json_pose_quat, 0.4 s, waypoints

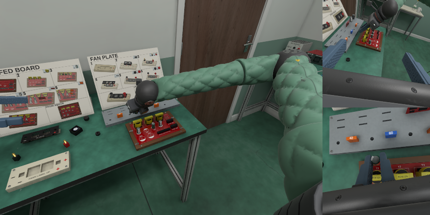R 730 -199 90, 62 7 -79, 11 -99 0, 15. L 634 162 279, 6 -96 -27, -100 -7 4, 110. Base. Camera 139 -38 549, 72 -36 -59, -45 -90 0
{"right": {"position": [0.730, -0.199, 0.090], "rotation": [0.020, -0.943, -0.051, -0.327], "gripper": 0.015}, "left": {"position": [0.634, 0.162, 0.279], "rotation": [0.425, 0.591, -0.533, 0.431], "gripper": 0.110}, "base": [0.000, 0.000, 0.000]}

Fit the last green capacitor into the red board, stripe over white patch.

{"right": {"position": [0.690, -0.206, 0.089], "rotation": [-0.059, -0.930, 0.170, -0.322], "gripper": 0.000}, "left": {"position": [0.634, 0.162, 0.280]}}
